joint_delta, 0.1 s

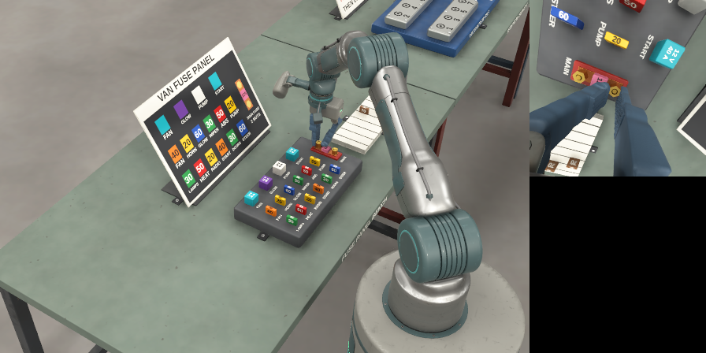R joints 60 57 72 0 50 41, 369 -590 70, 1 0 -100, 98 -20 0, 14. Torso joints 240. Base. Camera 122 967 1346, 18 -72 -67, -97 -25 0

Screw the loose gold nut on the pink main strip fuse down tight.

R503495511496491824498 B500500500
